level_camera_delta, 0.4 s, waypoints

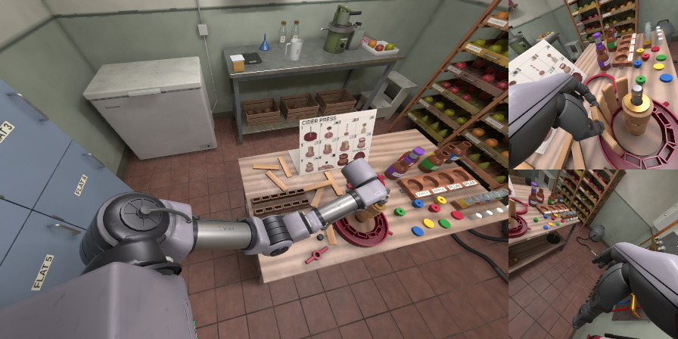R 427 287 -374, 0 100 0, 91 0 42, 96, tips 15 -12 123, 26 105 124, 5 106 125, -16 106 122, -40 102 103. L 426 606 331, 20 97 -17, -62 -1 -78, 15, tips 15 -25 124, 22 -66 125, 5 -44 66, -12 -42 59, -27 -39 54. Base. Head 65 54. Camera 789, 0 81 59, 100 0 0

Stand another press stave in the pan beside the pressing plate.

R500500500 L498510500502500500485t501495499i499505499m500500500r500500500l500500500 B500500500 E498500
